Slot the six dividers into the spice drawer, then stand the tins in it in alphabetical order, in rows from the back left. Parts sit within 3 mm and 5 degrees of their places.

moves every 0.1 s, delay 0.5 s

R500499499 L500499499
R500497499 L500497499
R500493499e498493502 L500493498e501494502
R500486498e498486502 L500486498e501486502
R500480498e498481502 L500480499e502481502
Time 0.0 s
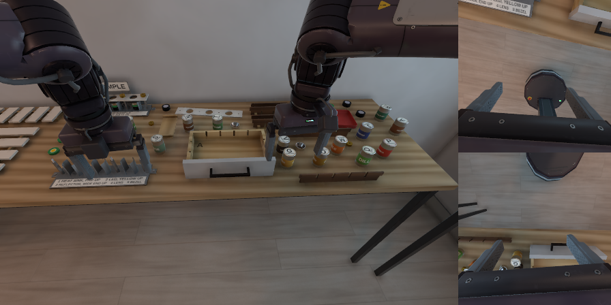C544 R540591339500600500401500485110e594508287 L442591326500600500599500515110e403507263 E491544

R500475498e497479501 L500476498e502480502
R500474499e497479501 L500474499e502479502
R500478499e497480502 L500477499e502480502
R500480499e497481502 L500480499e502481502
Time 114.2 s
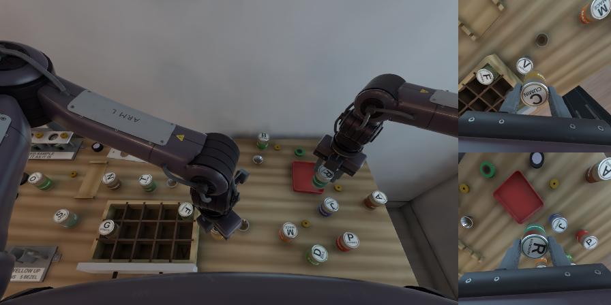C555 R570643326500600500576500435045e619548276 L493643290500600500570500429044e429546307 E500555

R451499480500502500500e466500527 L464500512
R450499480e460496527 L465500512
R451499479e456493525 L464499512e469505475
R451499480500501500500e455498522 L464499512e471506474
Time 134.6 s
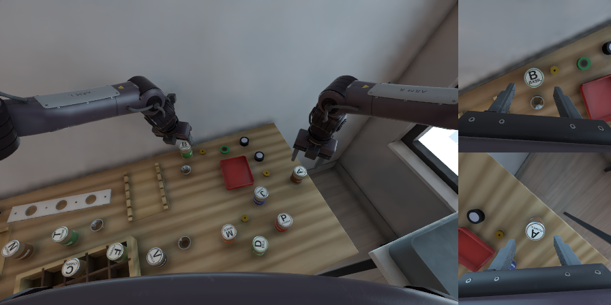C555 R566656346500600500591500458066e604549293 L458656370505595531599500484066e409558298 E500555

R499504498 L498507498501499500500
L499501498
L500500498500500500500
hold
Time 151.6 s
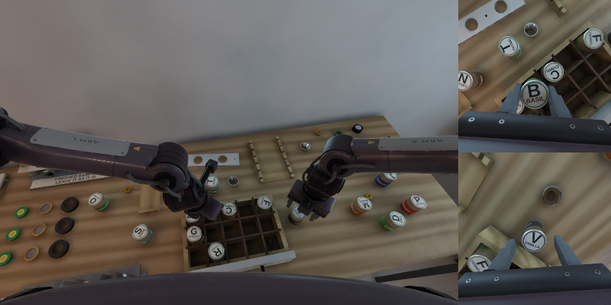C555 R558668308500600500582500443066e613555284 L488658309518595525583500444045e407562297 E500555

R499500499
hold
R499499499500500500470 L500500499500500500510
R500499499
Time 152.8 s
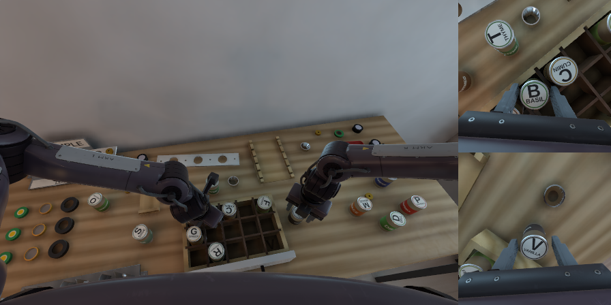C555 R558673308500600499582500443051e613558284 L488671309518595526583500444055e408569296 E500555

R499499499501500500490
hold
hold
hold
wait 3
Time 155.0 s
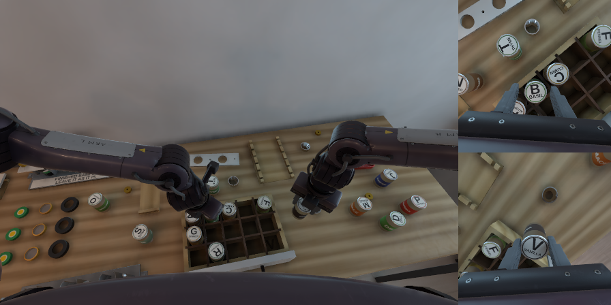C555 R557653307500600501582501443044e618550280 L488659312516596522582500443055e408562298 E500555

R475511476 L499510517495500503500e523502507
R483514484 L499511511498500502500
R492514491 L499511504499500502500
R497508495 L499506500
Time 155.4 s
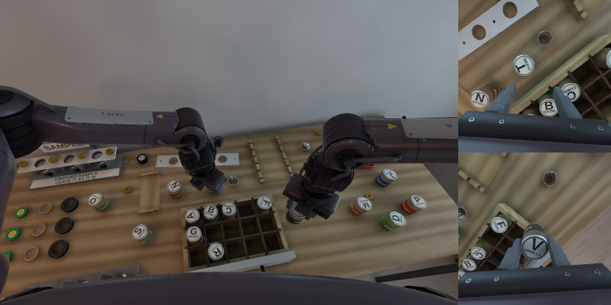C555 R547643298500600501582500443044e613546284 L487657326506599508582500443066e417559303 E500555

R499502498 L500501499
hold
hold
R500507499 L500507499
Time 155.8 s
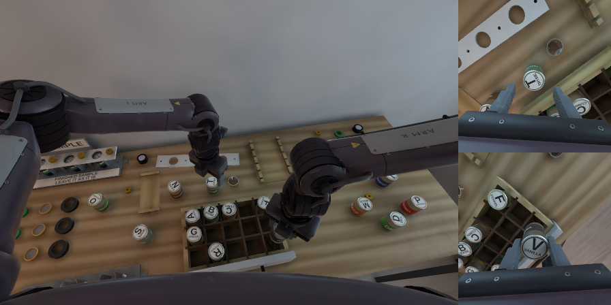C555 R536648288500600500582500443044e603550294 L487662335501600500582499443066e426560305 E500555

R500517499 L501515500
R500529499 L501517500
R500537499 L500515499
R500534499 L500511499
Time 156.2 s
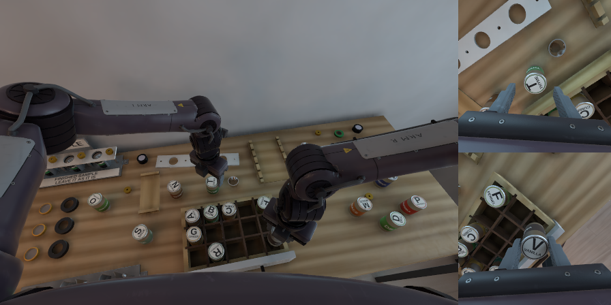C555 R535650287500600500582500443044e602552294 L487663335500600500582500443066e428561306 E500555

R499525499e494511502 L499508498
R499515498e494506502 L499505498
R499507499 L499502499
hold
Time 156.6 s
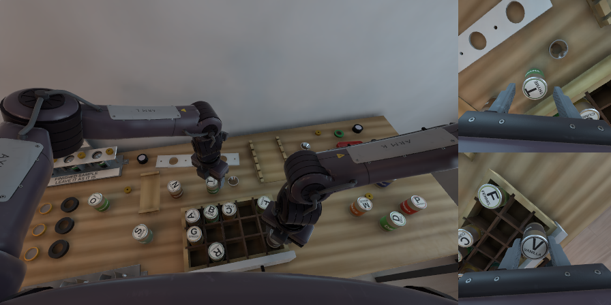C555 R536658287500600500582500443044e602557295 L487669336500600500582500443066e430564306 E500555

R500500499
R500500499500500500511 L500499499500500499471
hold
hold
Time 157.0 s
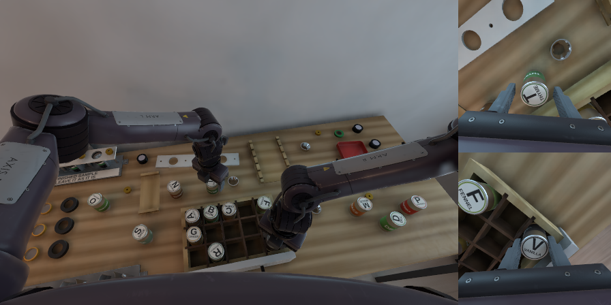C555 R535669287500600500582500443044e599563295 L487673335500600500582500443066e431566305 E500555

hold
hold
hold
hold
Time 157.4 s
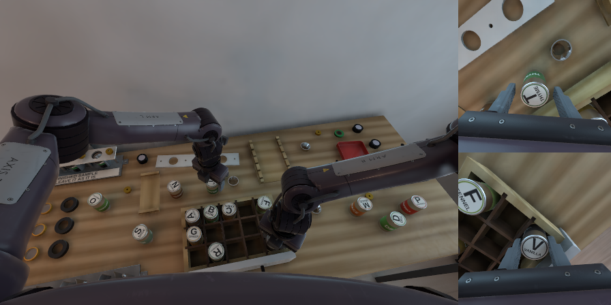C555 R536671287500600500582500443044e599563295 L487673336500600500582500443066e430566305 E500555

hold
R499488499 L499489499
R501476499500500500511 L499477499
R511470503 L499466499e496480503
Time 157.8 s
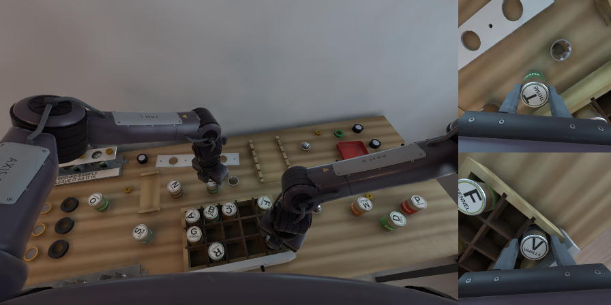C555 R536671287500600500582500443055e599563295 L487673336500600500582500443045e430566305 E500555

R522470507 L500458498
R534479512 L502454497
R543490515 L504456493e498472502
R547496516 L512466481e504471502
R547498516 L520478468e511475503
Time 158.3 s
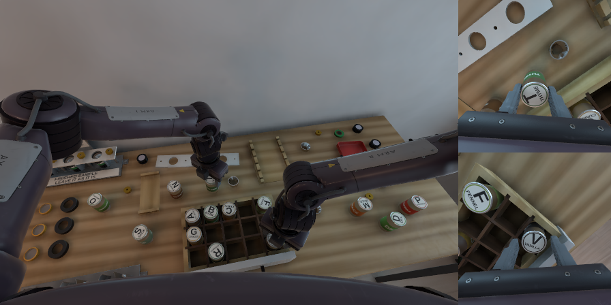C555 R537664287500600500582500443055e601561294 L487666335501600500582499443045e429564305 E500555

R546499516 L524489462e516486503
R545500516e517497469 L524495460
R545499516 L524498459
R545498518 L525498461500500500500
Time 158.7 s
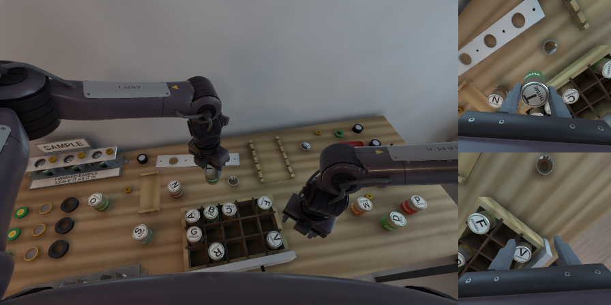C555 R553656293500600500582500443066e615552282 L489647334501600500582500443045e425552306 E500555

R545500516 L524501460
R546499516 L525500460
R545501516 L525501460
R544503516 L524503461
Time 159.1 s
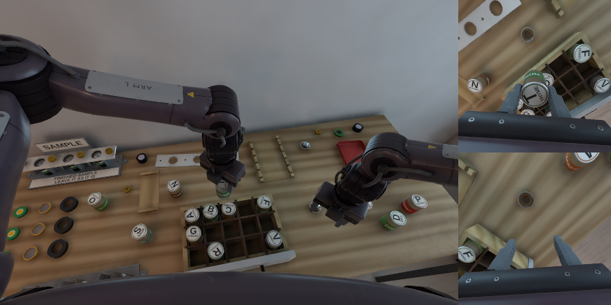C555 R573656301499600500582501443066e626550266 L499642317500600500582500443045e430545307 E500555

R538506514 L520507466
R531509511 L516510472
R520512507 L510512482
R510512504 L504513490
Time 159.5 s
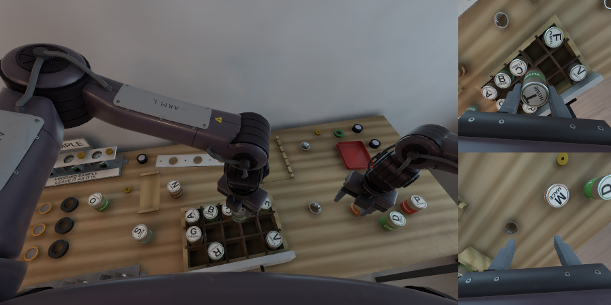C555 R592656308499600500582501443066e629550255 L509643302500600500582500443045e441548309 E500555

R504507501 L501508495
hold
hold
R499499498
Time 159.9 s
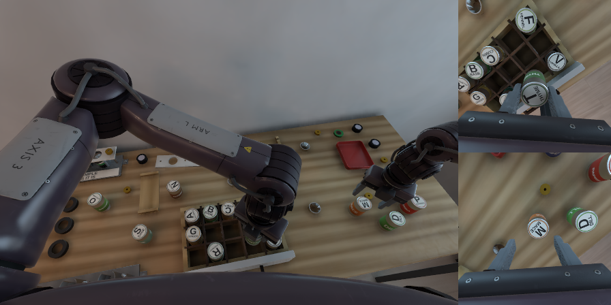C555 R610660315499600500582501443066e629551254 L519647286500600500582500443045e453553308 E500555

hold
hold
L498500499
hold
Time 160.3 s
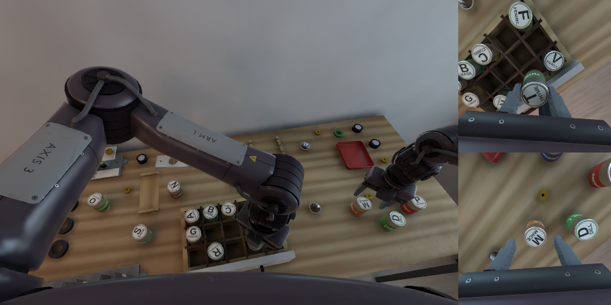C555 R612663316500600500582500443066e629551256 L520650284500600500582500443045e456556308 E500555

hold
hold
R499507498 L499506499
R499514498 L500516499e504505499
R499516499e496508510 L500529500
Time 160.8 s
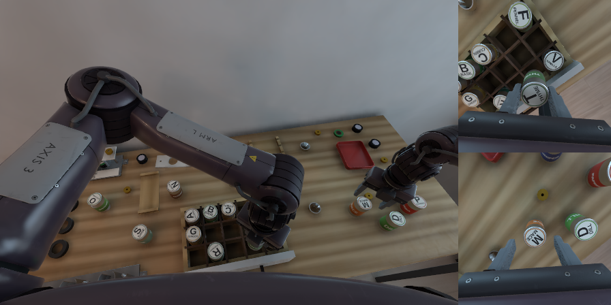C555 R612663316500600500582500443066e629551256 L520650284500600500582500443045e456556308 E500555

R499514499e497510507 L499538499
R499512498 L499535499
R499507499 L499525499
R499504499 L499515498
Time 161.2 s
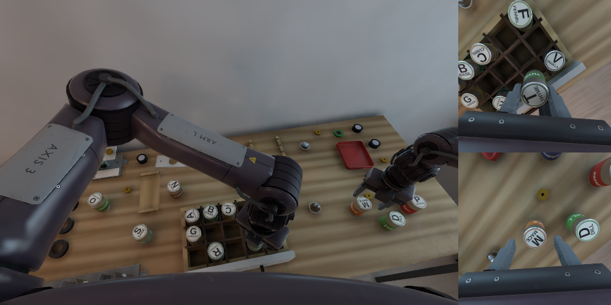C555 R612666315500600500582500443066e629552257 L520653284500600500582500443045e456557308 E500555

R499502499 L499508498e499510498
Le498507499
hold
L499500499
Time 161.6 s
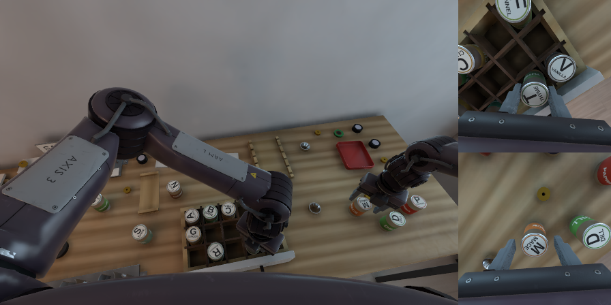C555 R612672315500600500582500443066e628555259 L520668284500600500582500443045e458564306 E500555

R500499499500500500471 L499500499500500500510
hold
hold
hold
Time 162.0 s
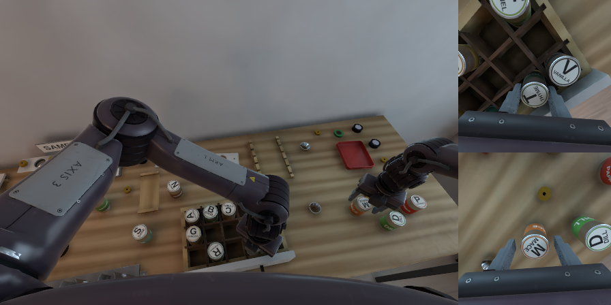C555 R612673315500600500582500443066e628555260 L521671284500600500582500443045e458568305 E500555

hold
hold
hold
hold
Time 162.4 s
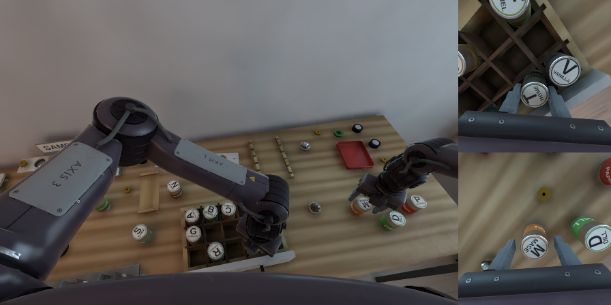C555 R613673315500600500582500443066e628555260 L521671284500600500582500443045e458568306 E500555

hold
R499498499500500500490
hold
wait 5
R499487499 L499492499
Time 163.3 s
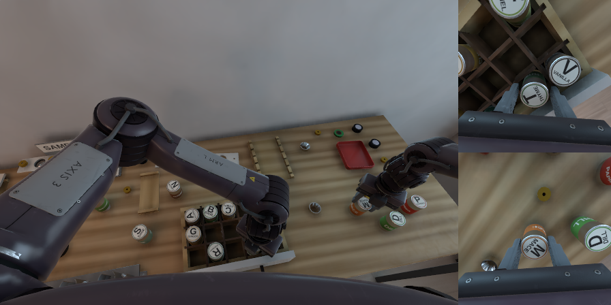C555 R612673315500600500582500443044e627555260 L520671284500600500582500443055e458568305 E500555

R499472499 L498483500
R498459499 L496476501
R497451498 L493472503500500500511
R490451497 L484476509
R481457496 L474484516
R466471494 L469491520e470487503
R452485492 L467495521e469488501
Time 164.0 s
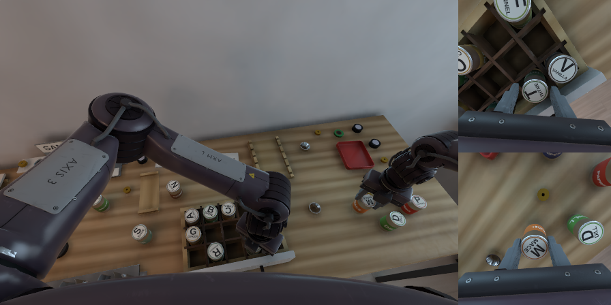C555 R612665315500600500582500443044e628554257 L520666284500600500582500443055e457566306 E500555

R447493490 L468498521e470491499
R447497489 L468499520e469491498
R447499489e490499528 L468499520
R448499490e486497534 L469499520
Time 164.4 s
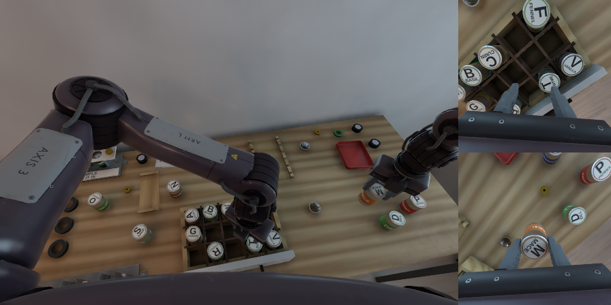C555 R606645315500600501582501443044e630550250 L512657290500600500582500443063e448560308 E500555

R447499490500500500500e482497538 L469499521
R447500489e479500540 L467501520
R447499490e476501540 L467500521
R447499489e470500542 L468499521
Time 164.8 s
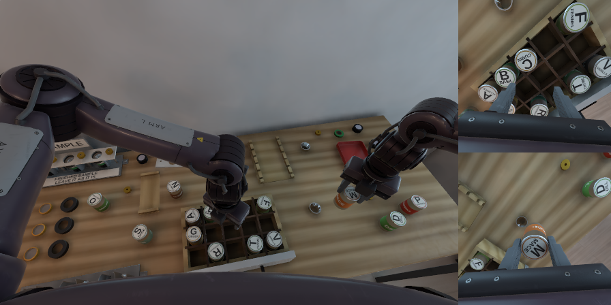C555 R584643310500600500582500443044e629549256 L498656300500600500582500443066e434555308 E500555

R447499489e464494543 L469499520e489498495
R447499490e458494542 L469499520e478497491
R448499490e455498538 L468500520e478498489
R447499489e451495534 L468502520e482497492
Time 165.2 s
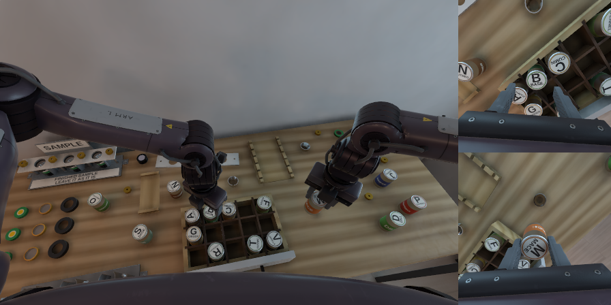C555 R564643307500600500582500443044e622549272 L486656308500600500582500443066e421552305 E500555

R447500489e448496530 L470503519
R449502490e449502524 L473505518
R455506491e453506518 L478507514
R461509492 L483509511
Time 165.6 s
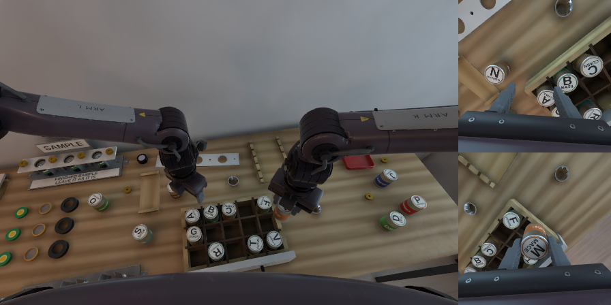C555 R540643303500600500582500443044e607547291 L472656318500600500582500443066e411549301 E500555

R474513494 L490511506
R487515496 L496511502
R496509498 L500505501
L501501500
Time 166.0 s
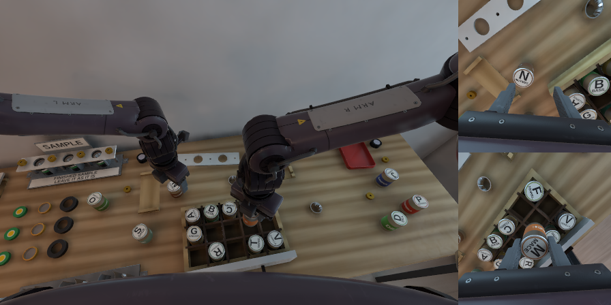C555 R518642298500600500582500443044e585545304 L460657327500600500582500443066e405548296 E500555

hold
hold
hold
hold
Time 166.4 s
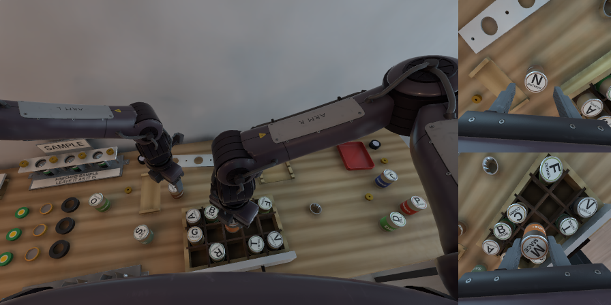C555 R505650296500600500582500443044e571552308 L454664331500600499582500443066e405551296 E500555

R501499500 L502499499
R502499500
L502499499
hold
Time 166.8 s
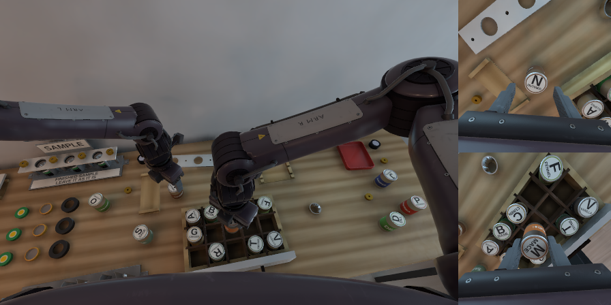C555 R504651296500600500582500443044e570552308 L454664331500600500582500443066e404551296 E500555

hold
hold
R501507498 L502506499
R502517497 L502514499
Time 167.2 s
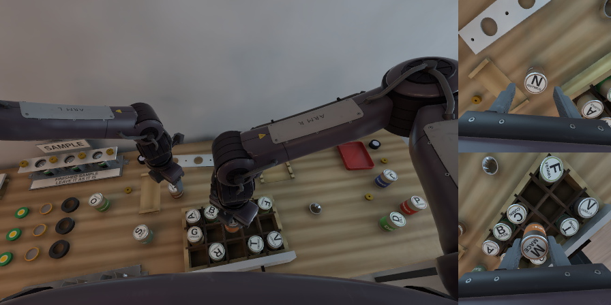C555 R505651296500600500582500443044e571552308 L454664331500600500582500443066e405551296 E500555

R502529498 L502516499
R501538499 L501514500
R501535499 L500512499
R501526499 L501509499
R500515498 L501505498
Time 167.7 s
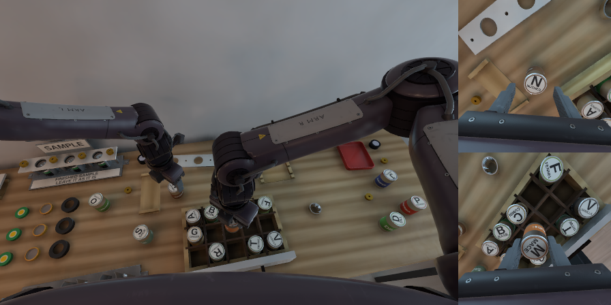C555 R505652296500600500582500443044e571553308 L455665331500600500582500443066e405552297 E500555

R501508498
L500500499
hold
hold
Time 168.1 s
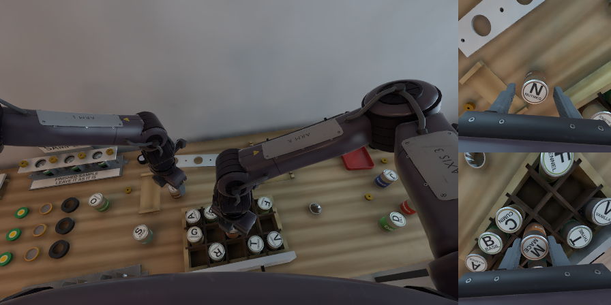C555 R505667296500600500582500443044e569562307 L455672331500600500582500443066e407556297 E500555

R500500500500500500511 L501499499500500500471
hold
hold
hold
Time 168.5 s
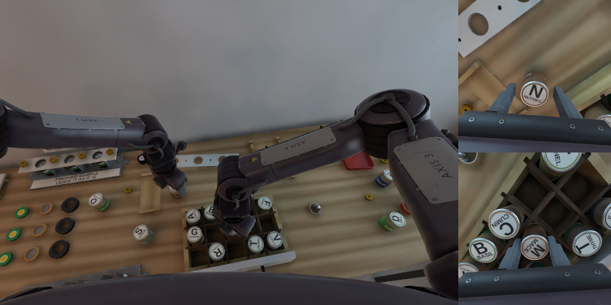C555 R505672296500600500582500443044e568565307 L455674331500600500582500443066e407557298 E500555

hold
R501499498
L501499499
hold
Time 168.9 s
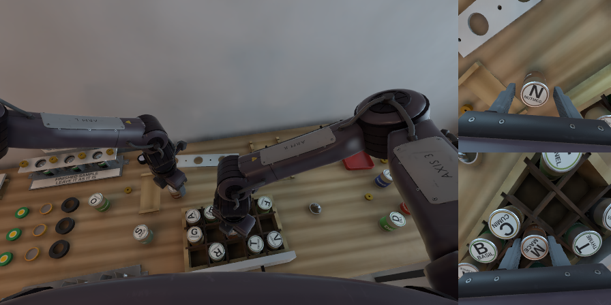C555 R505672296500600500582500443044e568565307 L455674331500600500582500443062e407557298 E500555

hold
R501486499e501490502 L501491499
R504473500500500500511e507481503 L501482499
R516469500 L500472499e496484499
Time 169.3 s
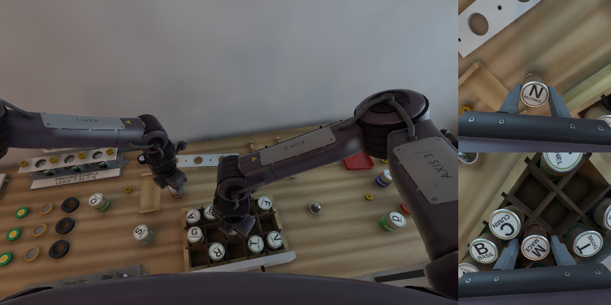C555 R505672296500600500582500443055e568565307 L455674331500600500582500443045e408557298 E500555

R532471500 L501466498
R545480501 L501461499
R553491502 L503461498
R556497502 L509464495
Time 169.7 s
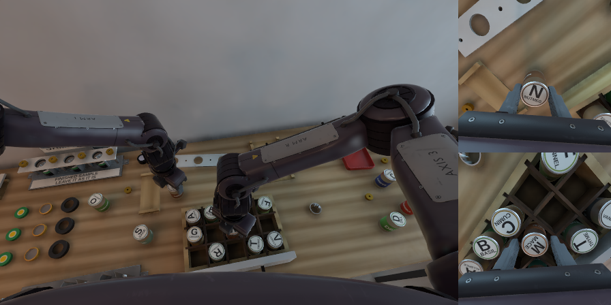C555 R505667296500600500582500443055e568563307 L455671331500600500582500443045e407556297 E500555

R555499502e550489473 L516469491e505485502
R554500501e547489468 L525479486e510489506
R554499502e545493462 L532488483e517496511
R555499502e544502455 L535494481e520501513
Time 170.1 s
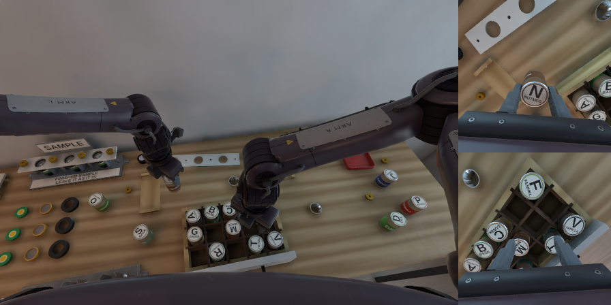C555 R521657297500600500582500443066e583554305 L455656331500600500582500443045e403548295 E500555

R555500502e541505450 L536497480e522502513
R555501502e535507449 L535499480e524503513
R555500502 L535499481e527504513
R555499502 L534500481e527505512
